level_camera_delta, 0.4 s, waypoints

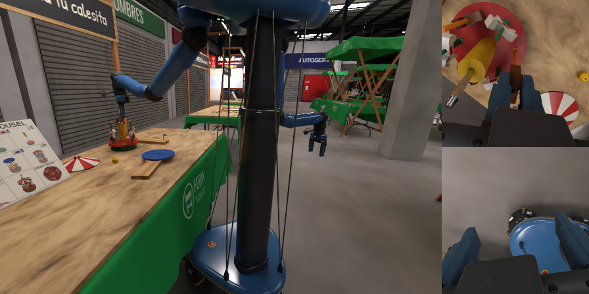R 615 397 1241, 0 100 0, 24 0 -97, 94. L -609 175 1269, 0 100 0, 44 0 -90, 15. Base. Camera 1168, 0 28 96, 100 -1 0

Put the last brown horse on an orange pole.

R500500500 L501549498500501500485 B500500500
